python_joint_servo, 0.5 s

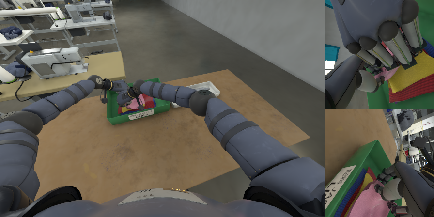R joints 74 -11 -95 48 100 -36 -66, 581 235 77, 41 14 -90, -28 96 2, 0, tips 16 44 122, 21 59 125, 4 57 125, -12 54 122, -27 55 109. L joints 65 46 -75 69 100 -40 -73, 680 264 77, 42 10 -90, -27 96 -3, 0, tips 16 -44 122, 21 -58 125, 5 -60 125, -13 -55 122, -27 -57 109. Torso joints 714. Base. Head 0 52. Camera 126 0 618, 61 0 -79, 0 -100 0
right.servo_j([1.295, -0.189, -1.663, 0.839, 1.739, -0.624, -1.147])
right.gripper.move(0.000)
right.move_thumb(0.016, 0.044, 0.122)
right.move_index(0.021, 0.059, 0.125)
right.move_middle(0.004, 0.057, 0.125)
right.move_ring(-0.012, 0.054, 0.122)
right.move_little(-0.027, 0.055, 0.109)
left.servo_j([1.129, 0.798, -1.315, 1.209, 1.742, -0.698, -1.279])
left.gripper.move(0.000)
left.move_thumb(0.016, -0.044, 0.122)
left.move_index(0.021, -0.058, 0.125)
left.move_middle(0.005, -0.060, 0.125)
left.move_ring(-0.013, -0.055, 0.122)
left.move_little(-0.027, -0.057, 0.109)
torso.move(0.714)
base.move(0.000, 0.000, 0.000)
head.move(-0.002, 0.909)

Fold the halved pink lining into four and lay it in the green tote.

right.servo_j([1.263, -0.238, -1.677, 0.792, 1.707, -0.584, -1.149])
right.move_thumb(0.017, 0.056, 0.117)
right.move_index(0.021, 0.048, 0.121)
right.move_middle(0.004, 0.054, 0.123)
right.move_ring(-0.012, 0.053, 0.121)
left.servo_j([1.083, 0.826, -1.295, 1.215, 1.754, -0.664, -1.338])
left.move_thumb(0.017, -0.054, 0.117)
left.move_index(0.021, -0.049, 0.122)
left.move_middle(0.004, -0.056, 0.123)
